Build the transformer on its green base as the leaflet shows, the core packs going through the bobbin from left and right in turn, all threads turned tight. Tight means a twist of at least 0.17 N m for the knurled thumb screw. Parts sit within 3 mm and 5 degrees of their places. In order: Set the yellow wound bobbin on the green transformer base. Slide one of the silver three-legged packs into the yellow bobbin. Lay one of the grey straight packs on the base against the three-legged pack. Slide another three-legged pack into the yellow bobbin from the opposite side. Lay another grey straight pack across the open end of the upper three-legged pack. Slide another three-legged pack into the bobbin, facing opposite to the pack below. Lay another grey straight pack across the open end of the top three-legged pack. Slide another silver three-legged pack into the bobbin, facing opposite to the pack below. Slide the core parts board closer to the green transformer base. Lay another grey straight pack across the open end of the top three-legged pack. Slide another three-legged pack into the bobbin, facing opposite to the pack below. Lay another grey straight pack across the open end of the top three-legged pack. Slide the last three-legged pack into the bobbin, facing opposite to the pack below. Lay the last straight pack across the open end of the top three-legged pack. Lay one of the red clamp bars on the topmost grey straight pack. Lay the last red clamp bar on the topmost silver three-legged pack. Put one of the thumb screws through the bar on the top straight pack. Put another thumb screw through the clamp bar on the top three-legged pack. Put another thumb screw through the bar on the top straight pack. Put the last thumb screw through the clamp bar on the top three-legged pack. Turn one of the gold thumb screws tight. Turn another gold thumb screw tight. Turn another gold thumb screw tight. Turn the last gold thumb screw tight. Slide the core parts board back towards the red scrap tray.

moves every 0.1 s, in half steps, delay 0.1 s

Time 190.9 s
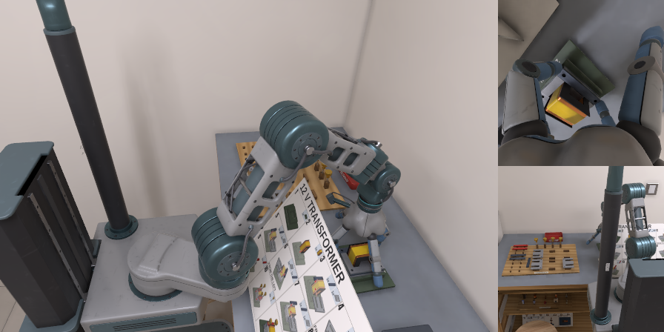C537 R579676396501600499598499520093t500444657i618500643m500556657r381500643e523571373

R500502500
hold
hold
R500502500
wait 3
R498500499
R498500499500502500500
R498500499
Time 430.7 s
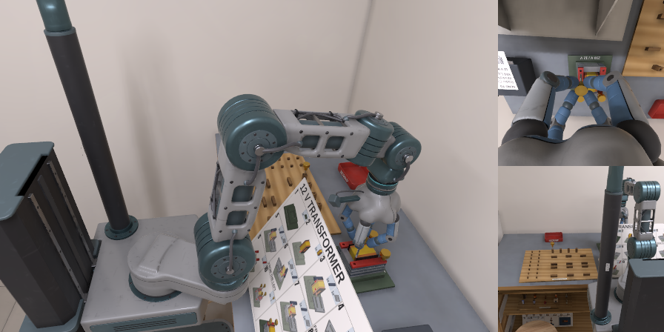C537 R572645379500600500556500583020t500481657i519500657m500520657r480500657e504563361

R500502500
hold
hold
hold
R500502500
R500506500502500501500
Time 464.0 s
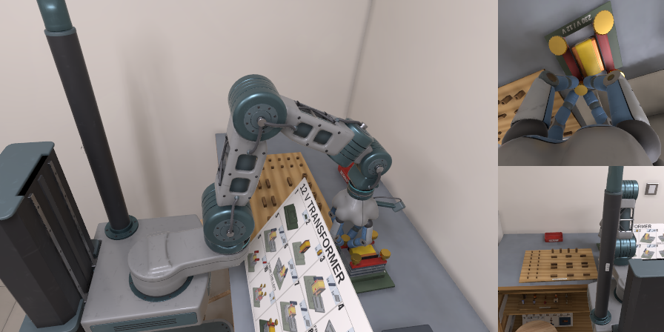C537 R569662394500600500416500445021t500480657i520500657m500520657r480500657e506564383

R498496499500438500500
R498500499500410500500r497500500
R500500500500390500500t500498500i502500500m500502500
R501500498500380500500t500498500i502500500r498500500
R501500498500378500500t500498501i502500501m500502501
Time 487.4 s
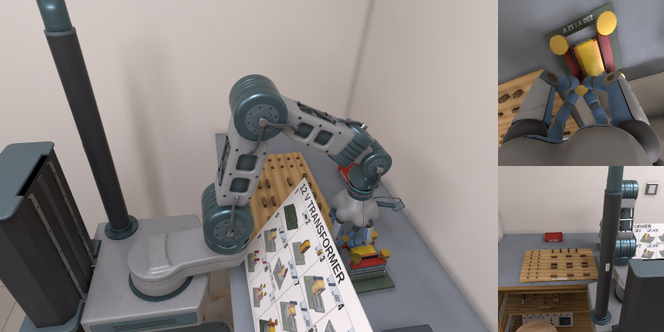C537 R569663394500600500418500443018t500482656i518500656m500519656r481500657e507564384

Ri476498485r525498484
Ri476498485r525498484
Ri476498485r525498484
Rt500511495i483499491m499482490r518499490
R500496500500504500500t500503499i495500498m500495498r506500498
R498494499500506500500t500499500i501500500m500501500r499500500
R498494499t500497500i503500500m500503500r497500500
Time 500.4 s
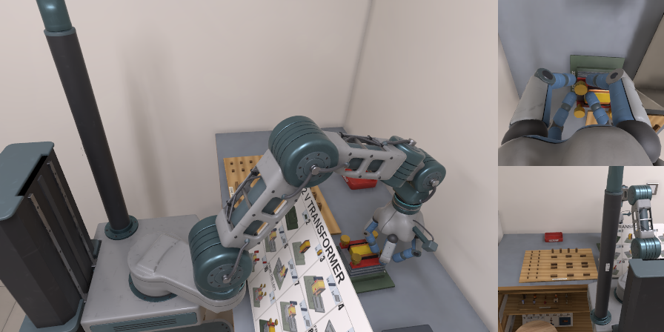C537 R592662382501600500409501542033t500474657i525500657m500526658r474500657e526574363

R500500500500454500500
hold
R500500500500498500500
hold
hold
hold
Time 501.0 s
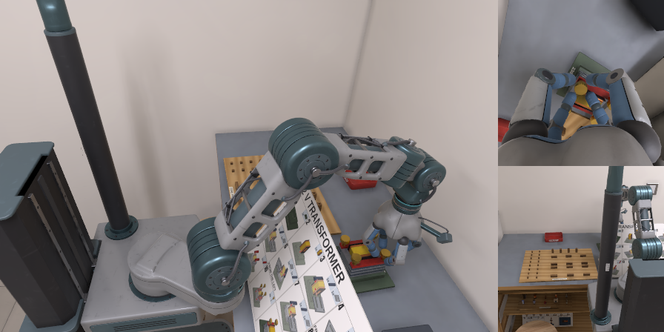C537 R592662382500600500400500505033t500474657i525500657m500526658r474500657e526574363

hold
hold
R500502500
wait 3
R500498500500506500500t500512500i488500500m500488500r512500500
R500498500500516500500
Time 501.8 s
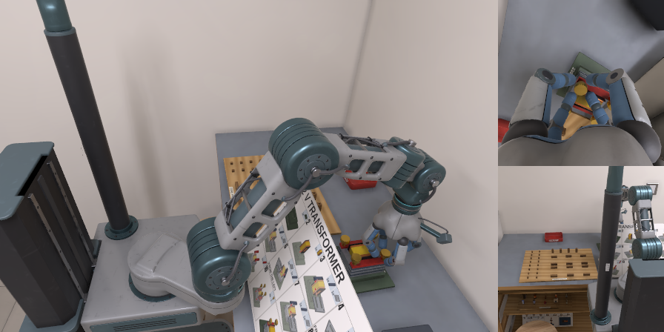C537 R592662382500600500400500506033t500474657i525500657m500525658r474500657e526574363

R500500500500540500500t500509500i492500500m500492500r509500500
R498502499500568500500t500502497i495500496m500494496r505500496
R500504500500594500500t500507494i488500492m500487491r512500492
R500502500500612500500t500511493i482500489m500481489r518500489
R500500500500618500500m500482490
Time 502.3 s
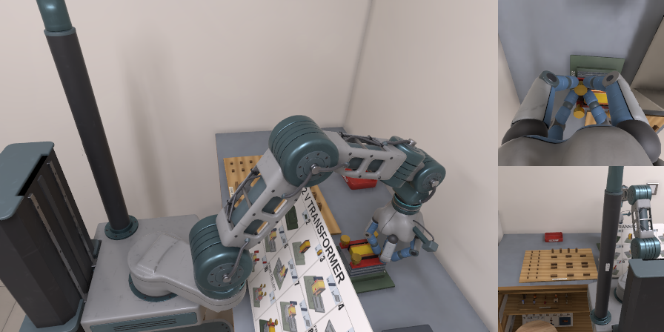C537 R592662382500600500419500559020t500481657i519500657m500519657r480500657e526574364

R500498500500620500500t500510495i484500491m500483491r516500491e499498502
R500498500500620500500
R500498500500620500500
R500498500501620498500
R500498500501618498500
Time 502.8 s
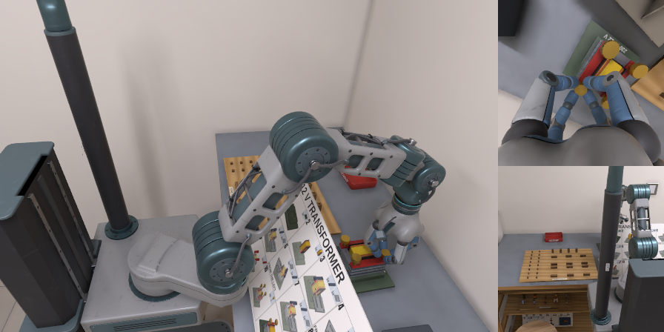C537 R592662382500600500515500599019t500481656i519500657m500519657r481500657e526573365

R501498498500618500500
R501498498502620501500
R501498498500620500500
R501498498500620500500
R501498498500620500500
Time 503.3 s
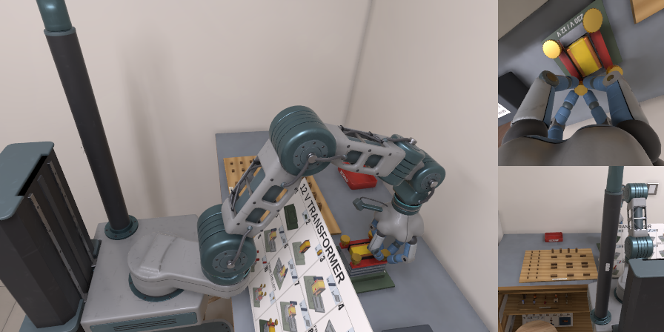C537 R592662382500600500594500533019t500481656i519500657m500519657r481500656e526571368

R501498498501620498500
R501498498500620500500
R499498497500618500500
R499498497500618500500
R498498499500620500500
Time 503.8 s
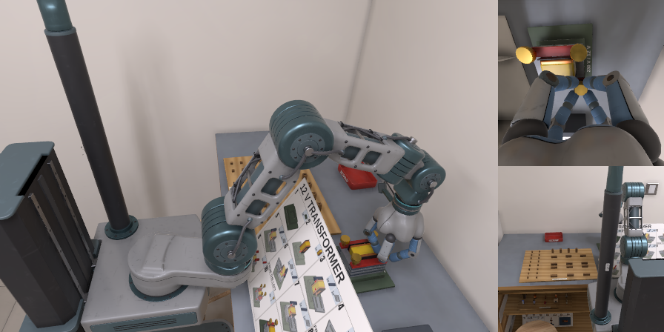C537 R592662382500600500573500432019t500481656i519500657m500519657r481500656e526571372

R498498499500620500500e497498508
R498498499500620500500
R499498497500618500500
R498498499500620500500
R498498499500620500500
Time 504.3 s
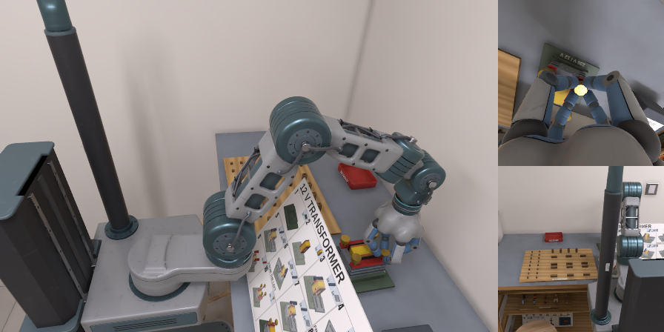C537 R592662382500600500474500403019t500481656i519500657m500519657r481500656e525570375

R498498499500616500500
R498498499500600500500
R498498499498580499500
R500498500498546499500
R500498500500516500500
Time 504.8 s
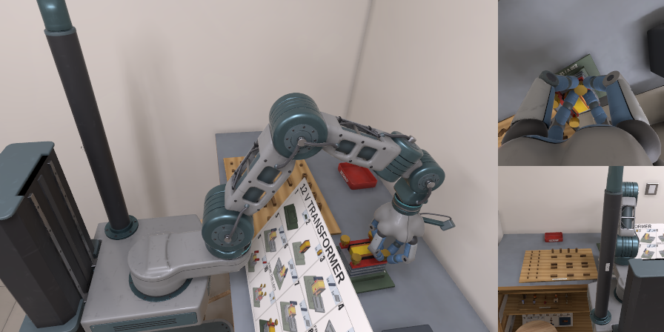C537 R592662382500600499408500461019t500481656i519500657m500519657r481500656e525570379

hold
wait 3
R498496499
hold
hold
Rt500505498i492500496m500491496r508500496
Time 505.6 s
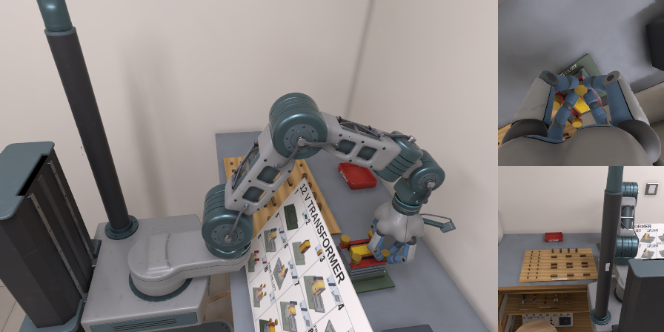C537 R592662382500600500408500462019t500481656i519500657m500519657r481500656e525570379

R500496500500494500500t500501500i500500501m500501500r499500500
R500496500500474500500t500498500i502500500m500502500r498500500
R500496500500448500500t500496500i504500500m500504500r496500500
R498498499500416500500
R498500499500392500500
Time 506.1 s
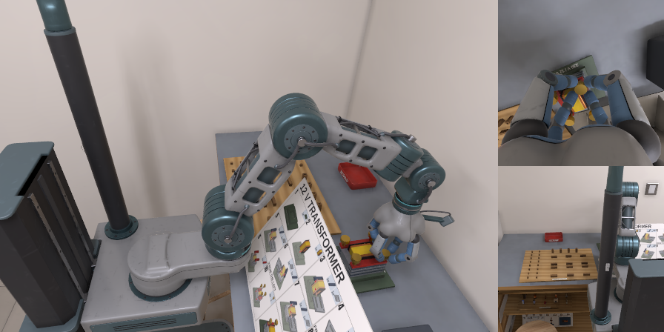C537 R592662382500600500421500439025t500478657i522500657m500522657r477500657e525570379

R500500500500382500500t500498500i502500500m500503500
R500500500500378500500i502500500r499500500
R500500500500378500500t500498500i502500500r498500500
R500500500500378500500i502500500e502502477
R500500500500378500500
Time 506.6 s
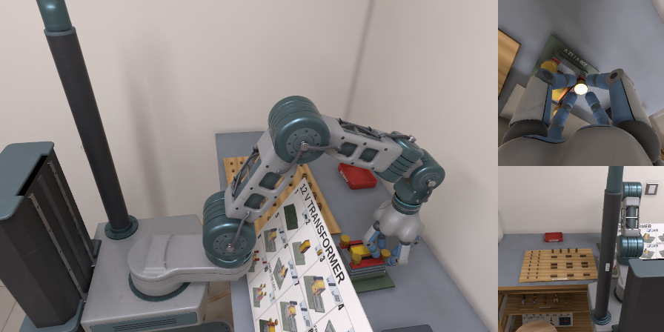C537 R592662382500600500517500401031t500475657i525500657m500525657r475500657e525570375

R501500498499378502500
R500500500499378502500r500500501
R499500502500378500500
R500500500500378500500
R500500500500378500500
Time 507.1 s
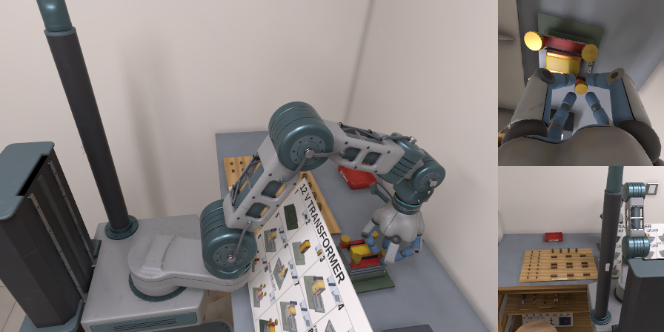C537 R592662382500600500596500472032t500474657i526500657m500525657r474500658e525571371

R500500500500380500500t500500501
R500500500500380500500
R500500500500378500500
R500500500499378502500
R500500500497378501500
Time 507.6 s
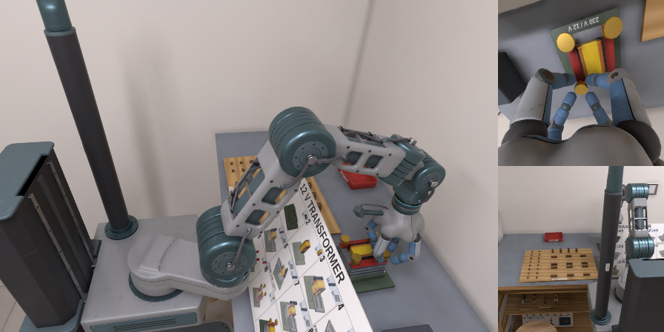C537 R592662382500600500559500581032t500474658i526500657m500525657r474500658e526572367

R500500500500378500500
R500500500500378500500
R500500500500378500500
R500500500500378500500
R500498500500378500500
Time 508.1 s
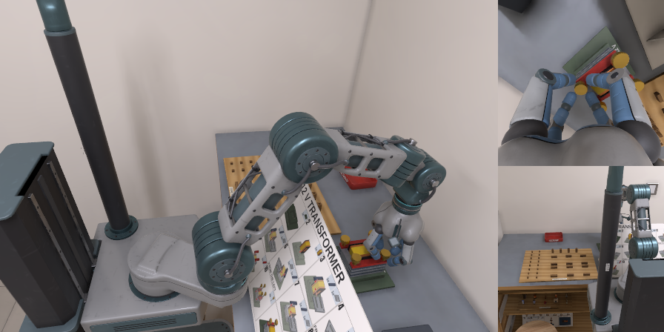C537 R592662382500600500464500593032t500474658i526500657m500525657r474500658e526573365

R500500500500378500500
R500500500500382500500
R500500500500398500500
R500500500500420500500
R500500500500454500500
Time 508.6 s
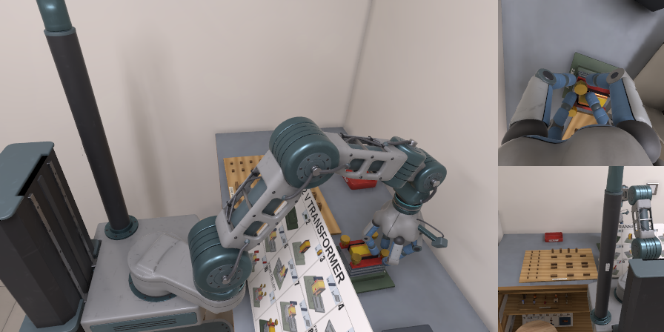C537 R592662382500600500402500518032t500474658i526500657m500525657r474500658e526574363

hold
hold
hold
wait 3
R500502500
hold
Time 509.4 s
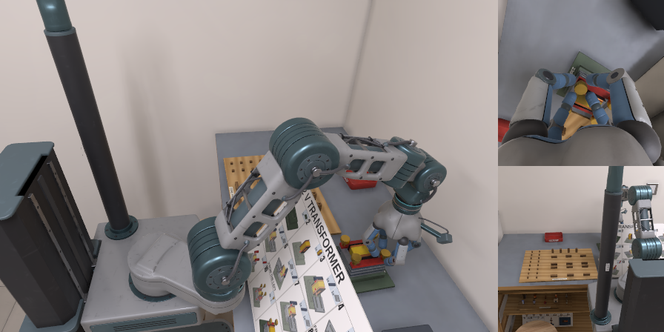C537 R592662382500600500400500505032t500474658i526500657m500525657r474500658e526574363

hold
hold
R500498500500506500500t500512500i489500501m500488501r512500500
R500498500500516500500m500488501
R500500500500540500500t500506500i492500500m500492500r508500500
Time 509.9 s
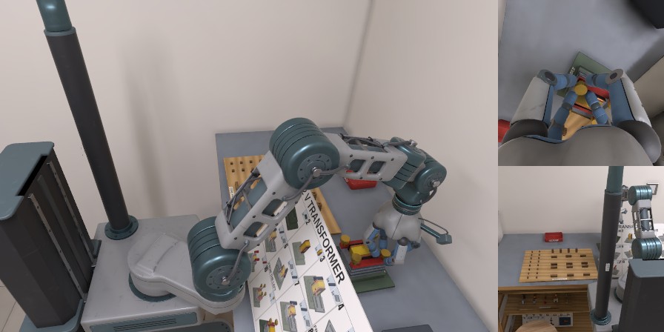C537 R592662382500600500400500509023t500479658i522500658m500521658r479500658e526574363

R498502499500568500500t500503497i496500497m500495496r505500497e499500497
R500504500500594500500t500508494i489500492m500488491r512500492
R500502500500612500500t500512492i484500489m500482488r518500488
R500500500500618500500i485500491m500483490r518500490
R500498500500620500500r516500491
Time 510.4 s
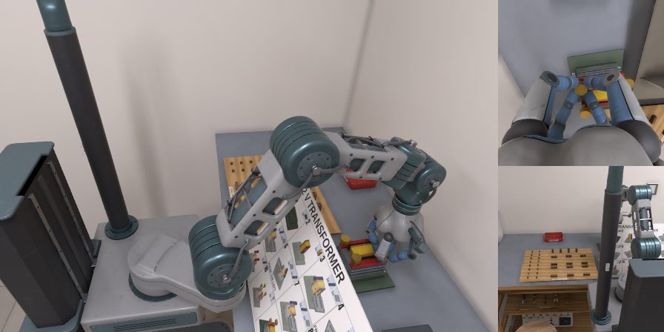C537 R592663382500600500434500575019t500481657i519500656m500519657r481500657e526574364

R500498500500620500500
R500498500500620500500t500510495
R500498500500618500500
R500498500500618500500
R500498500500620500500
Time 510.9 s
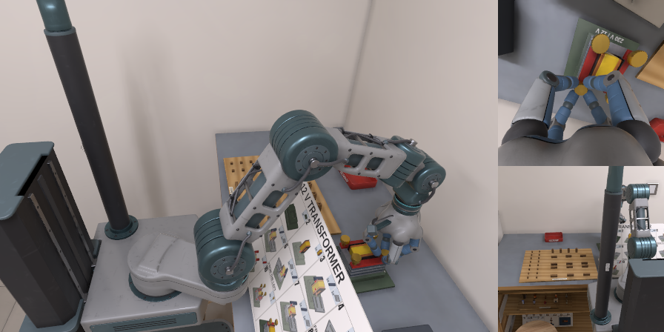C537 R592663382500600500535500594019t500481656i519500656m500519657r481500657e526572366

R500498500500620500500
R500498500500620500500
R500498500500620500500e498498506
R500498500500618500500
R501498498500618500500
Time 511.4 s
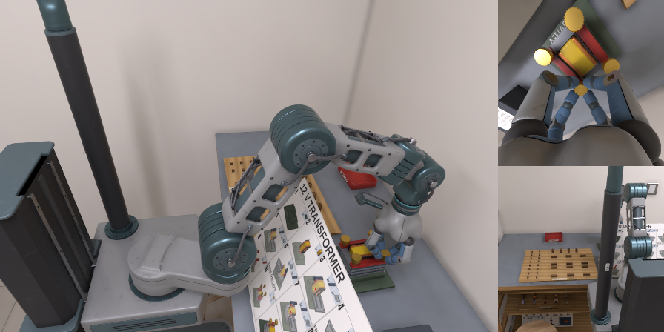C537 R592663382500600500599500512019t500481657i519500656m500519657r481500657e526571369

R500498500500620500500
R500498500501620498500
R501498498501620498500
R500498500500620500500
R500498500500618500500
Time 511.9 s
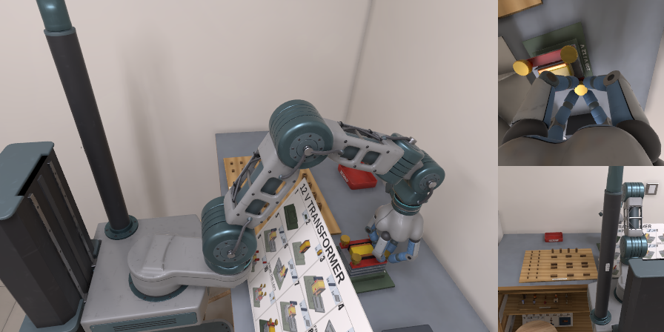C537 R592663382500600500556500417019t500481657i519500656m500519657r481500657e525570372

R500498500500618500500
R500496500501620498500
R500496500501620498500
R500498500500618500500
R500498500500616500500
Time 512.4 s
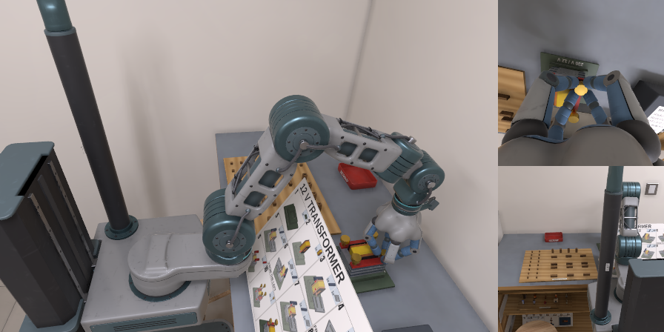C537 R592663382500600500453500412019t500481657i519500656m500519657r481500657e525570377

R500496500500602500500
R500496500500580500500
R500498500500546500500
hold
Rt500508496i488499494m500486493r514499493
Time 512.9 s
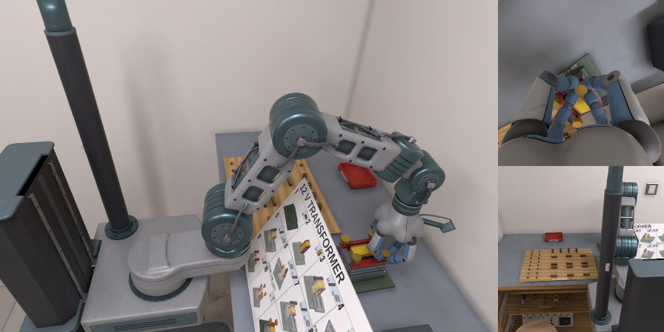C537 R592663382500600500407500462019t500481657i519500656m500519657r481500657e525570380

Rt500507498i491499496m500489495r511499495
Ri491499496
Rt500507497r512499494
Ri491499495r512499494
R498496499
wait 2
Rt500503498i495500498m500494497r506500497e498498493
R500496500500494500500t500501500i500500501m500501500r499500500
R501496498500474500500t500498500i502500500m500502500r498500500
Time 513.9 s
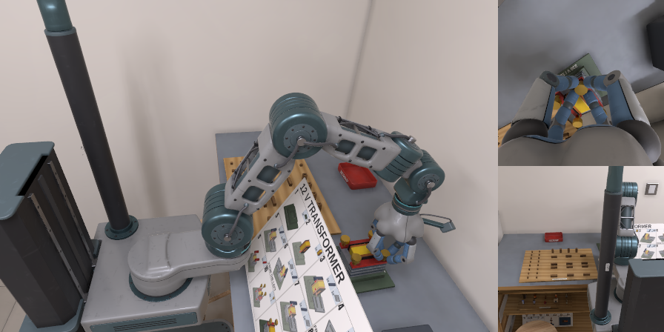C537 R592663382500600500408500462020t500481657i520500656m500519657r481500657e525570379

R500496500498448499500t500496500i504500500m500504500r496500500
R498498499500416500500t500496500i504500500m500504500r496500500
R498500499500392500500i503500500
R501502498500382500500t500498500
R500500500500378500500t500498500i501500500r499500500
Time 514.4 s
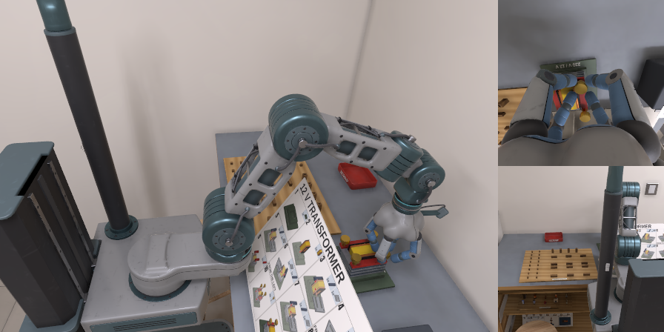C537 R592662382500600500443500418029t500476657i524500657m500524657r476500657e525570377

R500500500500378500500i501500500m500501500r499500500
R500500500500378500500
R500500500499378502500i501500500
R500500500499378502500
R500500500500378500500
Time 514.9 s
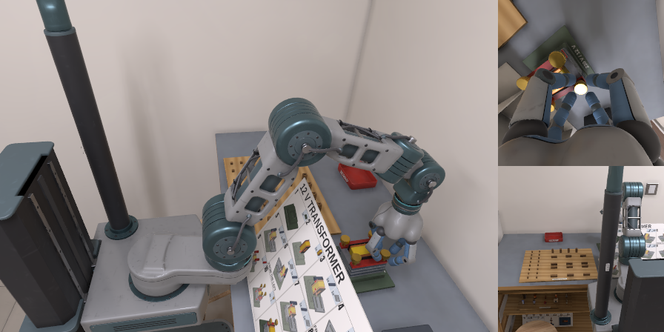C537 R592662382500600500549500413032t500474657i525500657m500526657r475500657e525570373

R500500500500378500500
R500500500500378500500
R500500500500378500500e501506479
R500500500500380500500
R499500497500380500500
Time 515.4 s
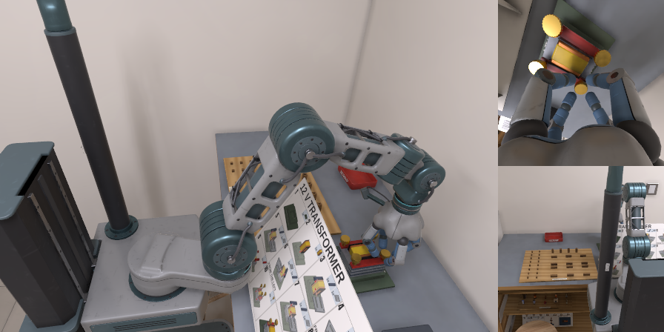C537 R592662382500600500600500505032t500474657i525500657m500526657r474500657e525571369

R500498500500378500500
R499500502500378500500
R500500500497378501500
R500500500498378499500
R500500500500378500500
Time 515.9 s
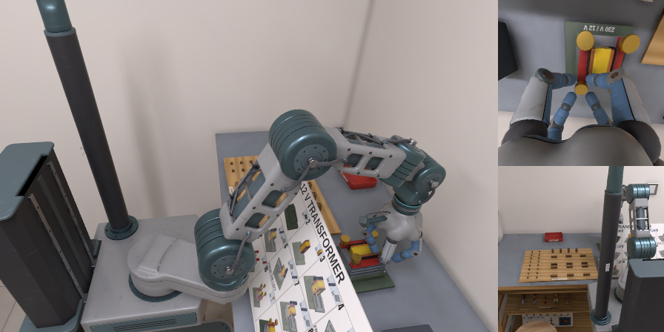C537 R592662382500600500540500592032t500474657i525500657m500526657r474500657e526572366

R500500500500378500500
R500500500500378500500
R499500502500378500500
R500500500498378499500
R500500500498382499500
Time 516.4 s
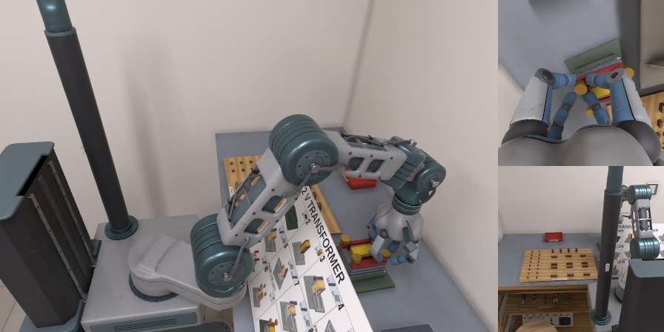C537 R592662382500600500435500576032t500474657i525500657m500526657r474500657e526573364

R500498500500398500500
R500500500500420500500
R501500498500454500500
R500500500
hold
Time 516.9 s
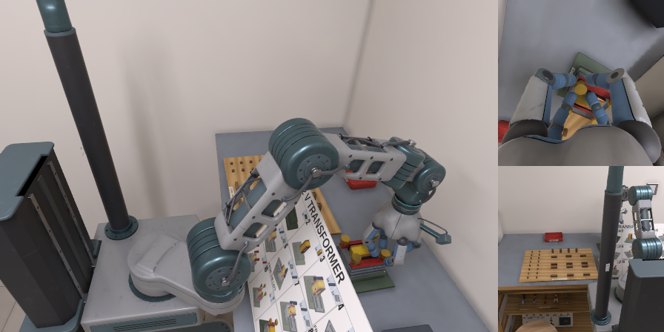C537 R592662382500600500400500505032t500474657i525500657m500526657r474500657e526574363

hold
hold
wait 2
R500502500
hold
R500500500
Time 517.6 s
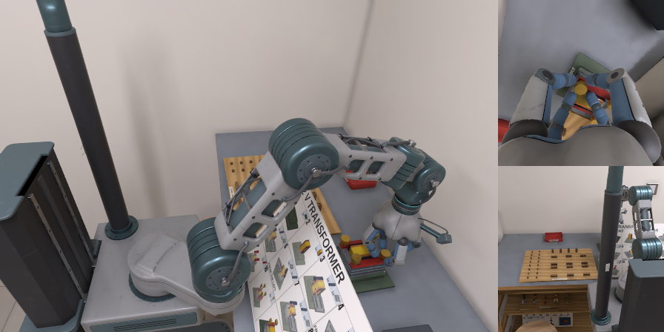C537 R592662382500600500400500506032t500474657i525500657m500526657r474500657e526574363

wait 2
R500500500500504500500t500512500i489500500m500488500r512500500
R500500500500516500500
R500500500500542500500i489500500
R500500500500568500500t500502498i498500498m500496497r504500497
R500502500500594500500t500506494i491500493m500489492r511500492
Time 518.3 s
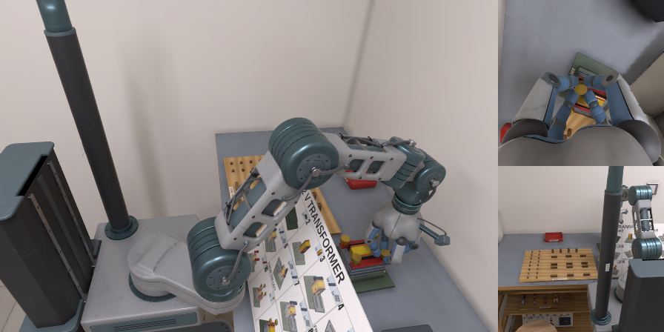C537 R592662382501600500402501520020t500481659i520500659m500520659r480500659e526574363

R500504500500612500500t500511492i484500489m500482488r518500488
R500500500500618500500t500510494i485500491m500483490r517500490e500498500
R500498500500620500500
R500498500500620500500i486500493m500485492
R500498500500620500500
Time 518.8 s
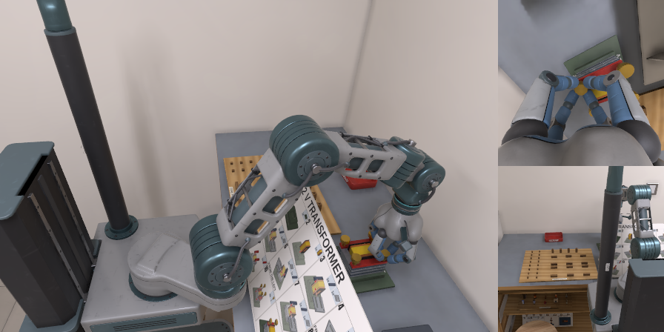C537 R592663382500600500461500592019t500481656i519500656m500519657r481500657e526573364

R500498500501618498500
R500498500501618498500
R500498500500620500500
R501498498502620501500
R501498498500620500500
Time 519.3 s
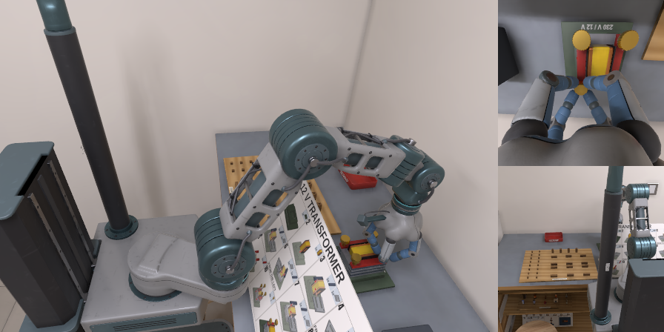C537 R592663382500600500564500577019t500481656i519500656m500519657r481500657e526572367

R500498500500618500500
R500498500500618500500
R500498500501620498500
R500498500501620498500
R501498498500620500500
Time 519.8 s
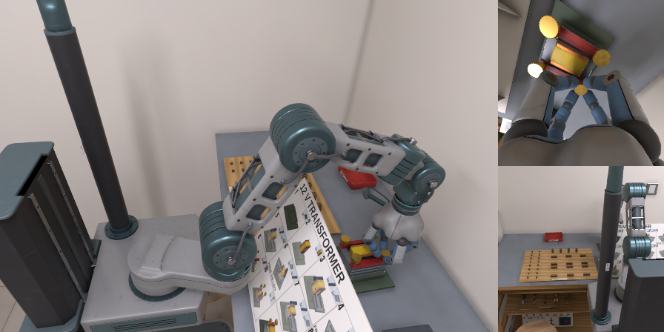C537 R592663382500600500598500479019t500481656i519500656m500519657r481500657e526571370

R501498498500618500500
R500498500500620500500
R498498499501620498500
R498498499501618498500
R500498500500618500500e497500508
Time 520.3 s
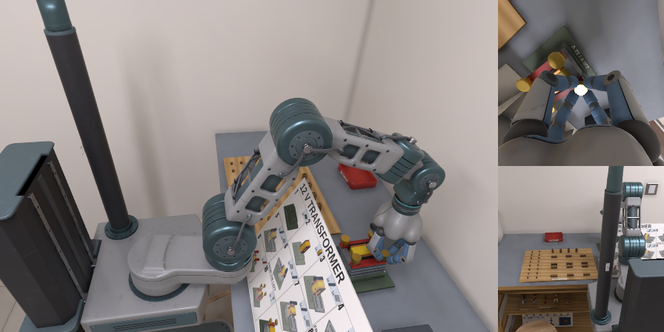C537 R592663382500600500517500401019t500481656i519500656m500519657r481500657e525570375

R500498500500620500500
R501496498500620500500
R500498500500616500500
R500498500500600500500
R498496499500580500500
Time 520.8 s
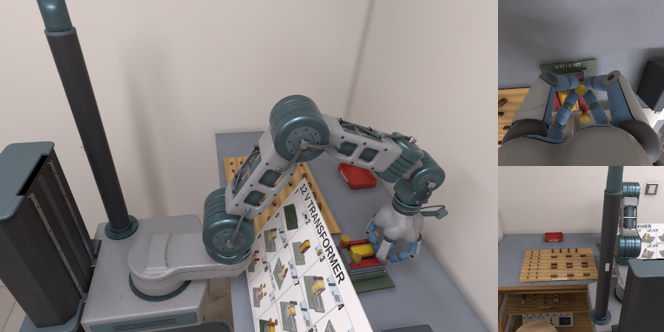C537 R592663382500600500428500430019t500481656i519500656m500519657r481500657e525570377

R500496500500546500500
hold
R498498499498502499500t500507496i489499494m500487493r513499493
Rt500505498i491499496m500490495r510499495
Ri491499496r511499495
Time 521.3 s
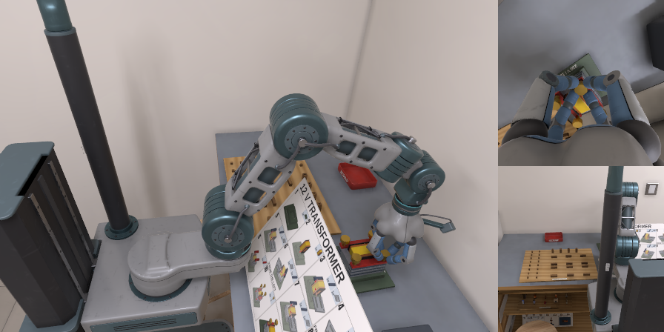C537 R592663382500600500407500462019t500481656i519500656m500519657r481500657e525570379

Ri491499496r511499495
Rt500506497i491499496r511499495
R500498500t500505498i493499497m500492496r508499496
Rt500502499i498500499m500497499r503500499
R500498500500494500500t500499500i501500500m500501500r499500500
R500498500500474500500t500496500i503500500m500503500r497500500
R500498500500448500500t500496500i504500500m500504500r496500500
